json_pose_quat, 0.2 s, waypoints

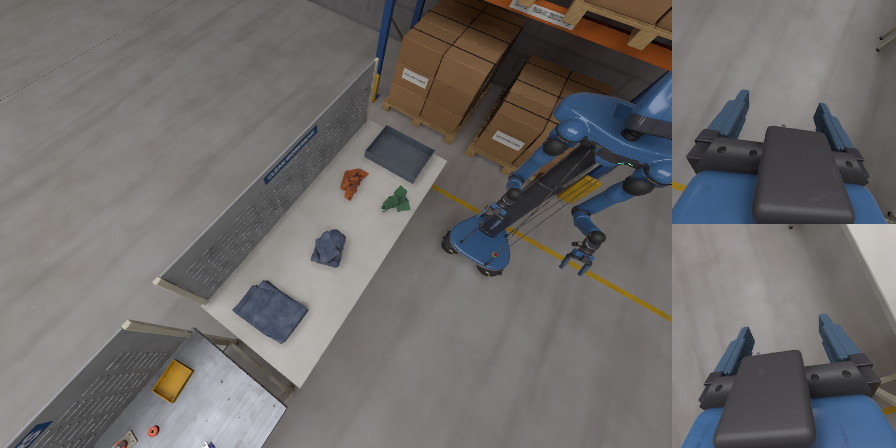R 469 -266 263, 65 -14 -74, -21 -98 0, 94. L 469 265 263, 65 14 -74, 21 -98 0, 94. Base. Camera 1643 -641 1799, -37 -22 -91, -57 82 3
{"right": {"position": [0.469, -0.266, 0.263], "rotation": [0.036, 0.929, -0.099, 0.356], "gripper": 0.094}, "left": {"position": [0.469, 0.265, 0.263], "rotation": [0.038, -0.928, -0.097, -0.357], "gripper": 0.094}, "base": [0.000, 0.000, 0.000]}

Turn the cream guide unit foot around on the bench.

{"right": {"position": [0.468, -0.265, 0.264], "rotation": [0.037, 0.928, -0.099, 0.356]}, "left": {"position": [0.468, 0.266, 0.264]}, "base": [0.005, 0.000, -0.010]}
